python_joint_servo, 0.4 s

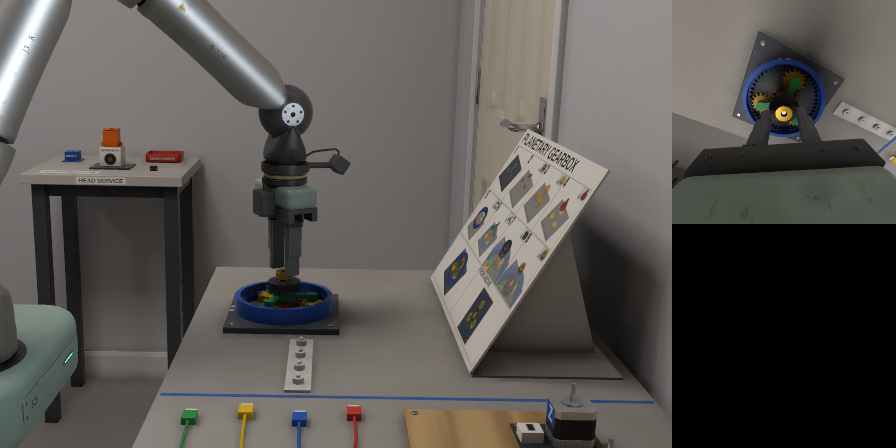R joints -56 23 -29 113 15 47 168, 427 243 81, 0 0 -100, 51 -86 0, 36. Torso joints 415. Base. Camera 480 -973 422, 2 97 -22, 100 -1 2
arm.servo_j([-0.978, 0.405, -0.503, 1.972, 0.264, 0.827, 2.940])
arm.gripper.move(0.036)
torso.move(0.415)
base.move(0.000, 0.000, 0.000)

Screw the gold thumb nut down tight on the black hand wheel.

arm.servo_j([-0.970, 0.283, -0.482, 1.884, 0.157, 1.009, 2.746])
arm.gripper.move(0.090)
